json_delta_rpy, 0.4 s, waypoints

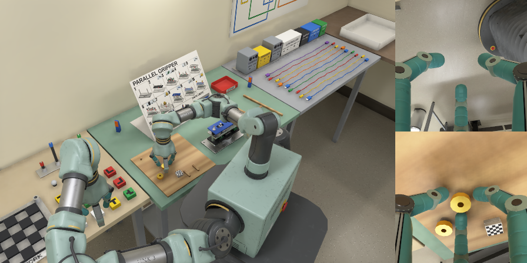R 462 -119 24, 0 0 -100, -96 -28 0, 37, tips 0 -27 146, 23 13 147, -23 13 147. L 353 322 298, 0 0 -100, 0 -100 0, 50, tips 0 33 147, 29 -16 147, -29 -17 146. Base. Camera -174 647 1130, 39 -63 -67, -84 -55 3

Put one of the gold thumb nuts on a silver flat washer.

{"right": {"position": {"x": -0.2, "y": 0.4, "z": 1.1}, "rotation": {"roll": -0.1, "pitch": 0.5, "yaw": -0.2}, "grip": 0.16, "thumb": {"thumb_x": 0.0, "thumb_y": 7.9, "thumb_z": 0.0}, "index": {"index_x": -7.3, "index_y": -4.3, "index_z": 0.1}, "middle": {"middle_x": 7.2, "middle_y": -4.3, "middle_z": 0.1}}, "left": {"position": {"x": 0.3, "y": -0.3, "z": 0.0}, "rotation": {"roll": 0.1, "pitch": 0.0, "yaw": 0.0}, "grip": 0.36, "thumb": {"thumb_x": 0.0, "thumb_y": 0.2, "thumb_z": 0.1}, "index": {"index_x": 0.3, "index_y": -0.1, "index_z": 0.1}, "middle": {"middle_x": -0.1, "middle_y": -0.1, "middle_z": -0.2}}, "base": {"forward": 0.0, "left": -0.1, "turn_left": 0.0}}
